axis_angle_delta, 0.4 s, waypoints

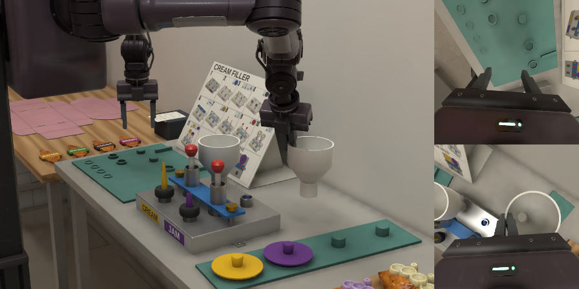R 570 -116 1058, 34 27 -90, 62 -78 0, 4. L 385 345 1017, 0 0 -100, 91 -40 0, 66. Base. Camera -366 -1400 1613, 47 82 -33, 87 -50 -1

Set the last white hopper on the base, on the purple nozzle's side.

right position: -9.9 9.2 0.9; rotation: -0.02 -0.01 1.00 6.2; gripper: 0.0
left position: 0.0 0.0 0.0
base: 0.0 0.0 0.0
